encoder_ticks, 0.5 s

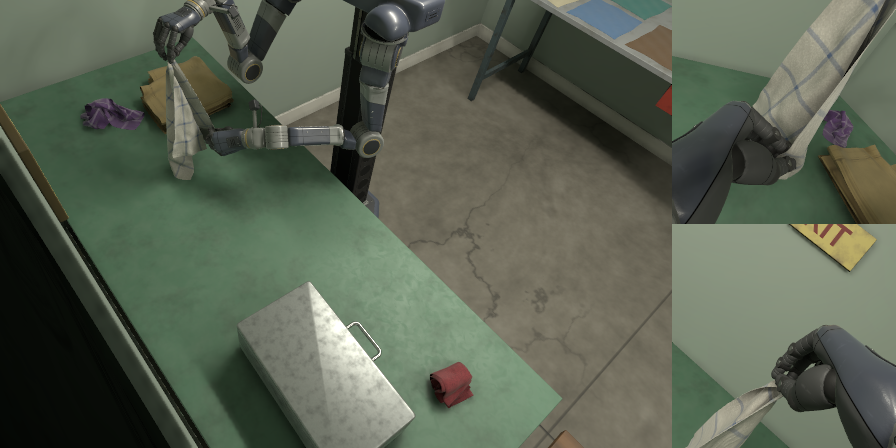R joints -2 42 0 118 17 -88 -6, 550 -116 1208, 55 20 -81, 76 27 59, 0, tips 16 50 120, 23 55 124, 3 56 124, -13 52 122, -28 54 110. L joints 31 11 -51 93 54 -42 22, 488 -62 949, -3 -89 -45, -100 5 -4, 0, tips 14 -42 125, 21 -50 126, 4 -49 126, -13 -47 122, -28 -49 109. Torso joints 636. Base. Camera 991 990 2041, -44 -40 -80, -77 64 10
2024,2531,2051,3386,2239,1049,1979,0,16,50,120,23,55,124,3,56,124,-13,52,122,-28,54,110,2397,2168,1463,3102,2666,1571,2300,0,14,-42,125,21,-50,126,4,-49,126,-13,-47,122,-28,-49,109,636,0,0,2048

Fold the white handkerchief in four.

2026,2529,2053,3384,2248,1046,1976,0,19,65,112,20,42,119,4,49,121,-13,52,122,-28,54,110,2431,2155,1477,3148,2621,1513,2277,0,19,-73,110,19,-33,118,5,-40,121,-13,-48,122,-28,-49,109,636,0,0,2048
